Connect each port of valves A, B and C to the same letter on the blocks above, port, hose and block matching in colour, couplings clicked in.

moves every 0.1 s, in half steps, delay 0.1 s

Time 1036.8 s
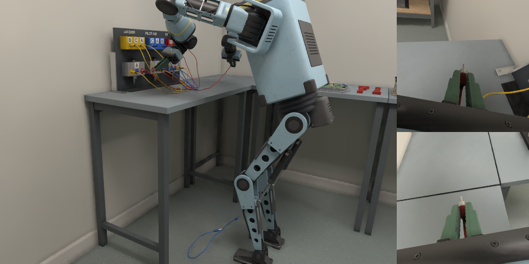C515 R554526753519565573593511465011e589449760 L450524632432563462444490582011e470451587

R435440502497466510500 L504428529511518501500
R433438501499464511500 L506428543511518501500
R433440501498464513500e534488503 L505434554511520501500
R431442500498464513500e533504509 L507444563512520503500e515470511
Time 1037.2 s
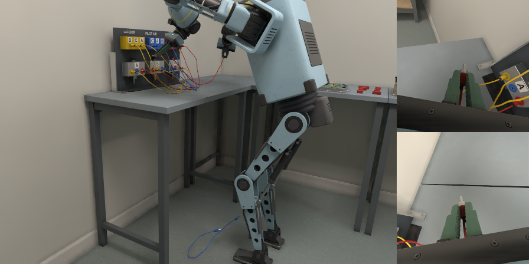C515 R540513753494567574598519490011e594442759 L451507639428565478457482588011e473443581

R429442499498464513500e526514510 L507454570512518503500
R427444496498466513500e521514512 L507460579511518501500
R427450491498466513500 L505470582511520501500
R424454488498464513500 L506478585513520502500
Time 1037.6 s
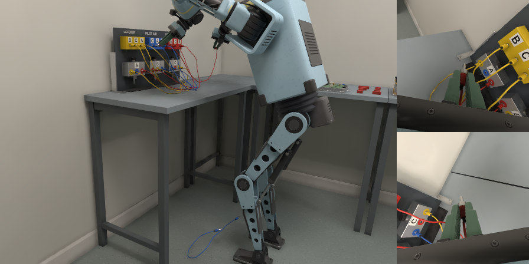C515 R524500753469566568595528516011e600443761 L453496654425566494470474592011e476437585

R420458482498464513500 L508480586513520502500
R419470475498464513500 L510484585511520501500
R417486469498464513500 L512488586511520501500e511498543
R419506470498464513500 L517490586513520502500e510504545
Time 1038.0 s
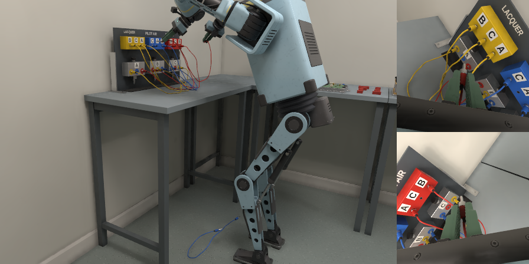C515 R507492749447563556585536539011e599443761 L454492672425565510484466593011e477438593

R423524472498464513500 L519490585512520503500e509506542
R437548479498466513500 L521496586513520502500e508512544
R454566489497466512500 L523496586513520502500e510512545
R470580499497464512500 L526502584511518501500e510516545
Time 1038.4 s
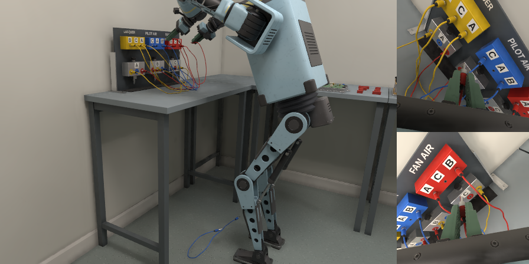C515 R491496743429558540568543559011e594448762 L459490691427562527497458591011e479439603

R479584503498466513500 L529500583511518501500e511516543
R482592505497472510500 L529506583513520502500e511516541
R481596507497482505500 L530504581513520502500
R476598513499492502500 L533510580511520501500
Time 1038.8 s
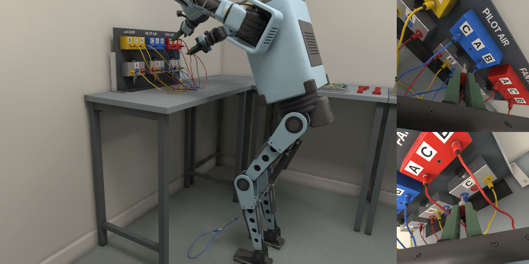C515 R485513744417552520548549573011e597462766 L465491709431559542510451587011e482442613

R469590518 L533508580513520502500
R461566526 L532510577513520502500
R457538526e463518489 L532510577510518503500
R466516519e471502491 L534512583512520503500
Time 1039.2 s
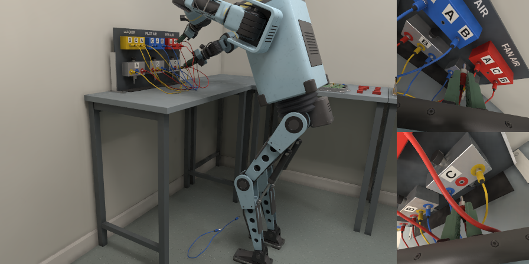C515 R478532747416552516545550574011e591474765 L472493726438555556523444580011e485448622

R481504513500500500500e483498494 L531516588513522502500
R490498506 L512524581513522500500
L490526566513520502500
L475522543508512502500
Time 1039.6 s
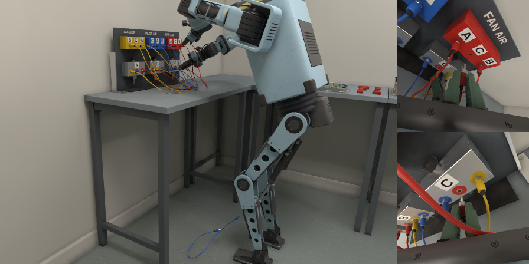C515 R473534751416552516545550574011e586474764 L477496744447549569535438570011e489456632

R501500498 L471510524
L480502510502502501500
hold
hold
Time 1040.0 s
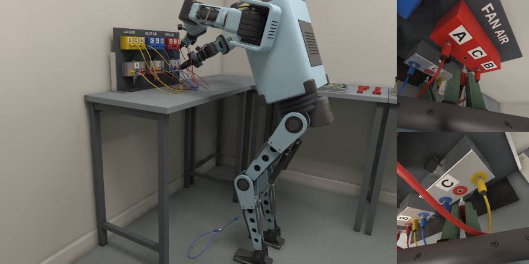C515 R473534750416552516545550574011e586474764 L473499751451546574540436566011e490461634

hold
hold
hold
hold
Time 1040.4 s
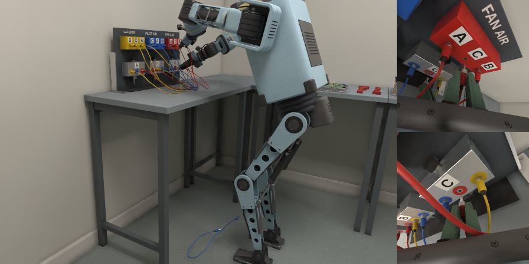C515 R473534750416552516545550574011e586474764 L472499751451545574540436566011e490461634

hold
hold
R497500501 L499500502
R491502505499498502500 L493500505
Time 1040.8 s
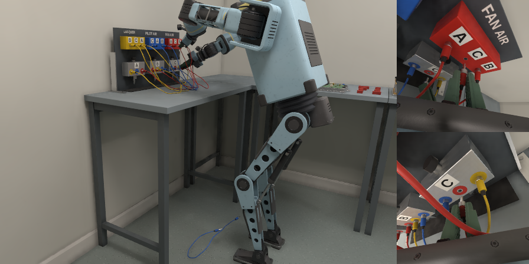C515 R473534750416552516545550574011e586474764 L472499751451545574540436566011e490461634

R483502507499496502500 L489500510e509496509
R480500510 L483500512e509500509
R479498512 L479498512
R474500517502500501500 L475502515
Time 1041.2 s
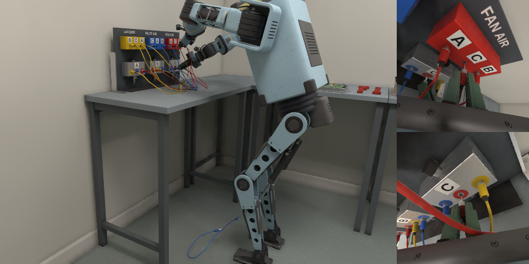C515 R470534752415551515543550575011e584474763 L470499753451545574540436566011e491461636

R469500518503502504500 L469500518501498503500
R464502520505504504500 L463502522505496504500
R460502523504504506500 L459502525506494505500
R459502525 L457502524
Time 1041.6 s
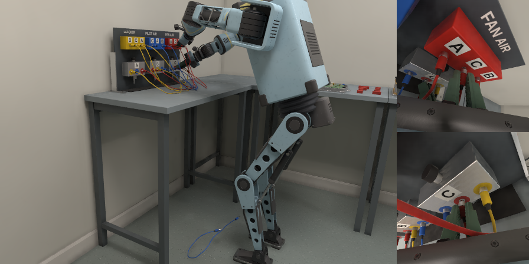C515 R467534753415551516544550575011e581475762 L468499754450546573539436566011e494464638

R463502522502502505500 L457502524
hold
R468502520 L463502522
R484500510499500502500 L481500511503502504500
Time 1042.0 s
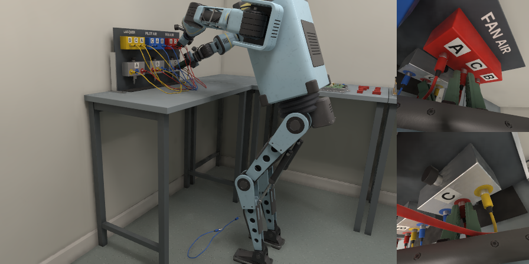C515 R467534754415550516544550575011e580475761 L467499755449546573538436567011e494465639

R502500501498498499500 L498500499500504500500
R505500498499498497500 L502500496501502498500
hold
hold
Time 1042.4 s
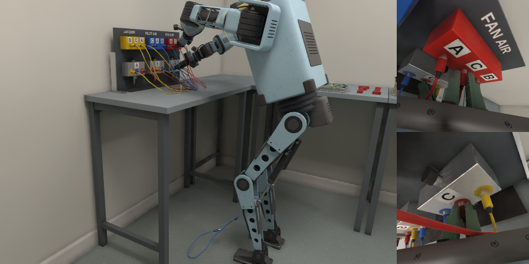C515 R467534754415551514543550575011e582474762 L467499755451546574539436566011e492463637

R497500501502500501500 L486500506501498503500
R494500504 L476500513503496504500
R492500503 L467500518502496505500
R494500504499500502500 L464500520504496506500
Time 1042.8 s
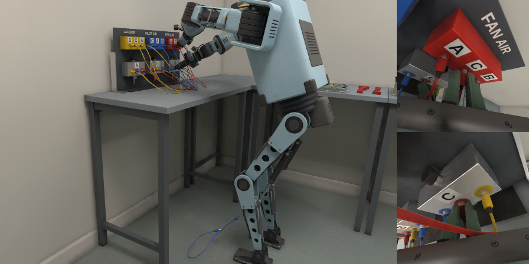C515 R467534754415551515544549575011e581474762 L467499755450545574539436566011e493464638

L462500519
L464500520
hold
L465502518
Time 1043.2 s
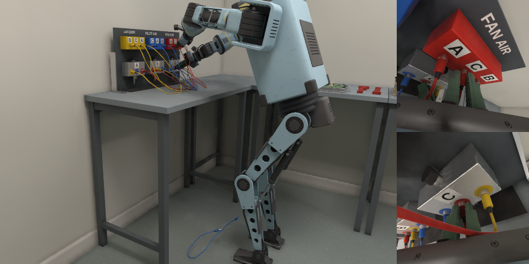C515 R467534754415551515544550575011e581474762 L467499755449545573539436566011e494465639

R500500500 L482500509504500502500e500496500
R504500497500498500500 L501500498501502498500
R505500498 L504500495
hold
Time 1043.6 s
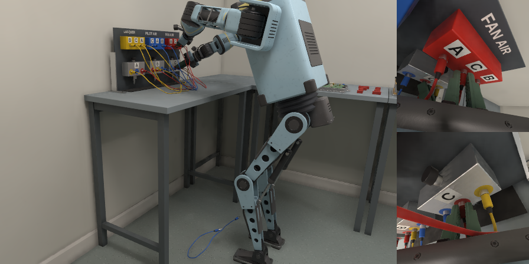C515 R467534754415551515543550575011e582474762 L467499755450546574539436566011e493463637

hold
R504500500500500500513 L504500497500500500513
hold
hold
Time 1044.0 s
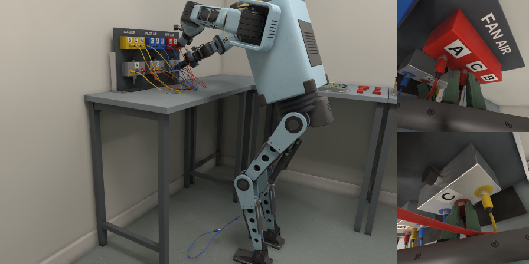C515 R467534754415551515543550575013e582474762 L467499755451545574539436566020e492463637

hold
R502500501 L501498498
R517492497 L506494492
R537480491 L513488482
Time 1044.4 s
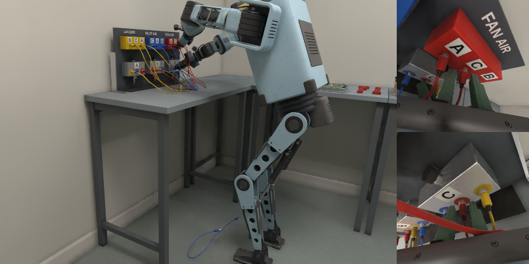C515 R468534754415551515543550575024e583474762 L467499754451545574539436566024e492462637

R559470484 L519482474
R573468477500502500500 L525476467
R580474467 L526474464
R580484458e562494514 L526470464
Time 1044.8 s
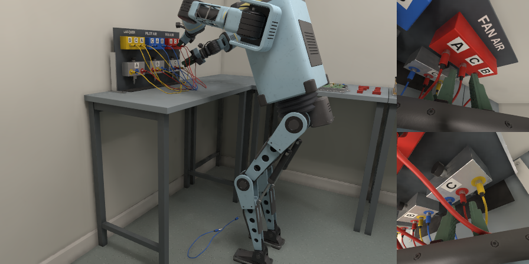C515 R479528750415551515544550575024e593471766 L471496749451545574539435566024e489458632

R579484456499502502500e559496511 L526466468e492464476
R580484458 L527464471500498500500
R580476463501502503500 L526464475
R575476467 L524470478499498502500
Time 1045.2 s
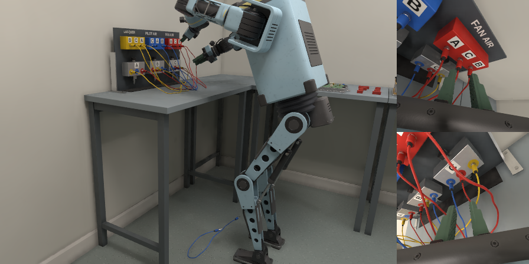C515 R496524741415550516544551574024e607470768 L477488742450545574539435566024e487451626

R561476474 L518472482
R544482481 L513480486
R522490491 L506490492
hold
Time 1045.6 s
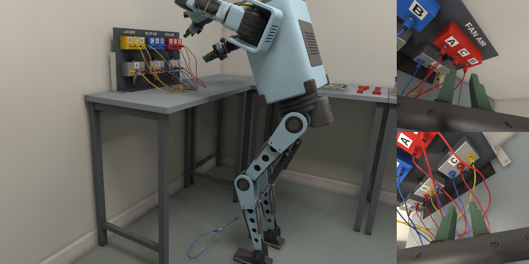C515 R510519736415549517544550574024e618470769 L481483737449545573539436566024e486447624

hold
L499500502
L499500497
L492500476496498503500
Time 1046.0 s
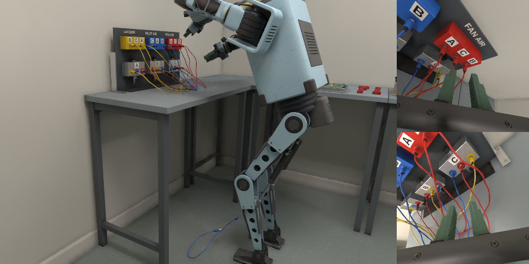C515 R511519735415550517544550574024e619470769 L481482737449545573539436566024e486446623

R499500497 L481498451492496503500
R490496489504502497500 L468498423487492505500e483468448
R477492478509502495500e447480499 L462498404481490507500
R463486467512500493500e421468493 L458498393479490508500
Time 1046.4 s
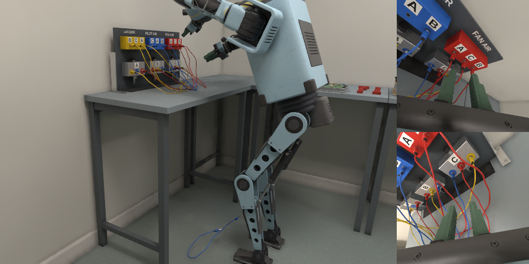C515 R510518735415550518545549575024e617470769 L477482727446547569538441571024e484443617

R451480459513500491500e403462485 L457498391479490508500
R445482454514500489500e397464479 L455502390479490508500
R443482453516500490500e395462470 L455502390479490508500
R442486454516500490500e400466463 L458504389479488508500
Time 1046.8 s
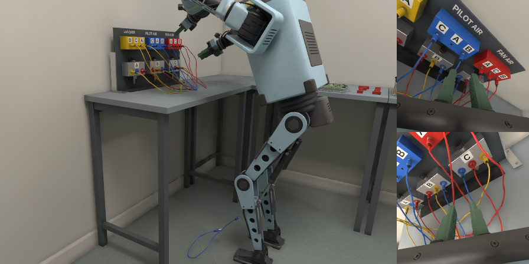C515 R500515726419553523548539579024e598463766 L468482704438553557536455581024e480435600

R439486455516500490500e403464453 L457498391479488508500
R440496458517500488500 L457504391480488506500
R436500463517500488500 L456504392480490506500
R432508470516500490500 L454508392479490508500
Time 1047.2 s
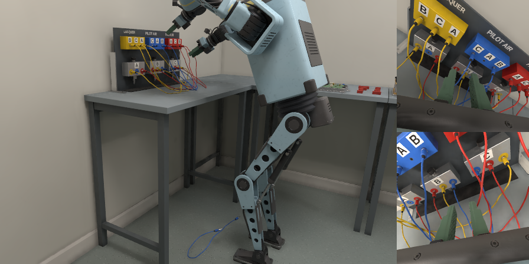C515 R488513717423557530550525583024e576455757 L459482680431557543531470590024e478432583

R432516481516498490500 L454508392479490508500e496514425
R435526498516498490500 L456508392479488508500e494524424
R437534512516500490500 L457508395480488508500e498526426
R441542521513500491500 L460508403481490507500e496538429
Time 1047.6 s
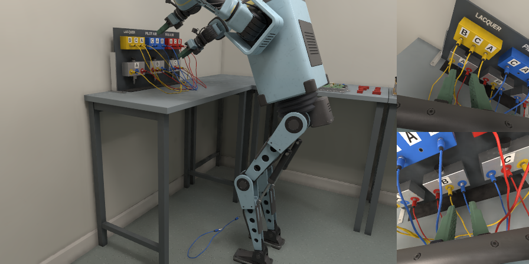C515 R473516713427558536551510585024e561455746 L449484657425559529525486596024e477435566

R446540525512500493500 L465504417484492506500e499536437
R452540526 L474504439488494506500e504520455
R457534524 L483502461491496505500
R465528521 L493500483
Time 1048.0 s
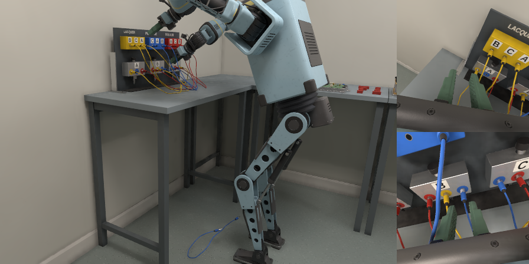C515 R461525718431559542552500586024e553460740 L441485639420558517520498598024e477442553

R475522515
R487510509
R496504503
R500500500
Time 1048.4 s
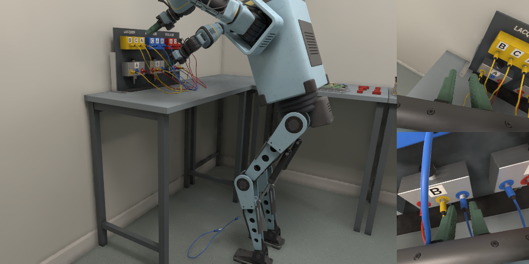C515 R455530721431559541551500586024e551464738 L440485636420558516519500598024e478442551

hold
hold
R494506504
R488510507
R484514510500498500500
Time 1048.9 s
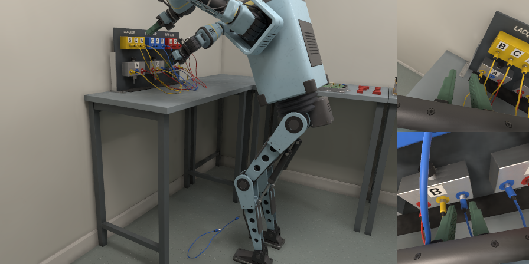C515 R455530721431559541551500586024e551465738 L440485636420558516519500598024e478442551

R481516511
R483516512
R486512511
R492506507
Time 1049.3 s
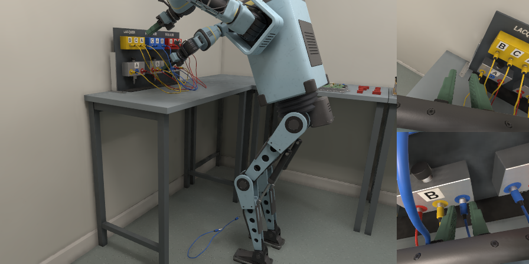C515 R451534724430559541551500586024e550468737 L440485636420558516519500598024e478442551

hold
hold
R500500500501498498476
hold
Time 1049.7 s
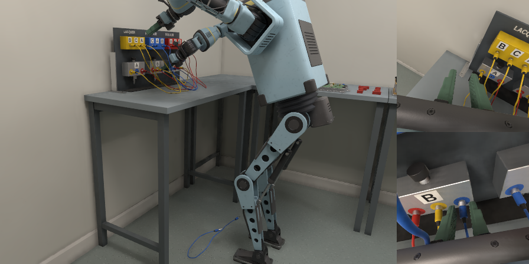C515 R450534724430559541551500586024e549469737 L440485636420558516519500598024e478442551

R500500500500500500500
hold
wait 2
R493500505
R484500510501500503500
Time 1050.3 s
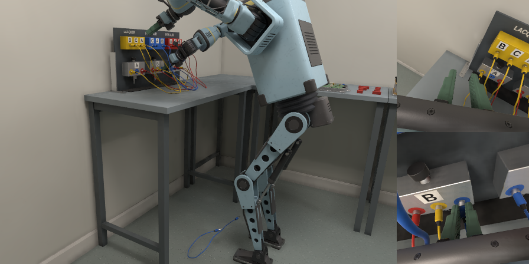C515 R450534724430559540550500587011e549469737 L440485636420558516519500598024e478442551

R475502515502500505500 L500502500
R468502520504500506500
R465502523504500506500
R461502526
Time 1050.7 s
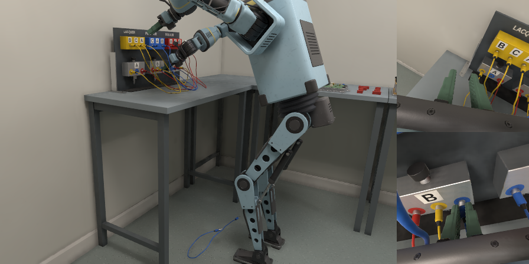C515 R450534724430559541550500586011e549470736 L442484636420557516519500598024e478442551

R461502526503500508500
R461502526
hold
hold
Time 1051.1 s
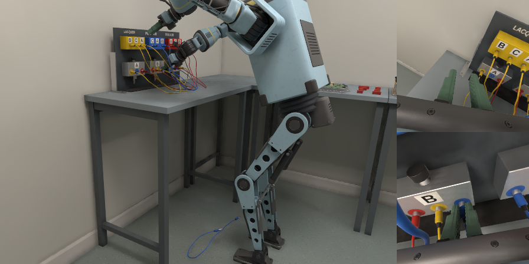C515 R449534725430559541551500586011e548470736 L442484636420557516519500598024e478442551

R473502518502500505500
R486500511501500503500
R496500505500500500500e502490501
R503500499
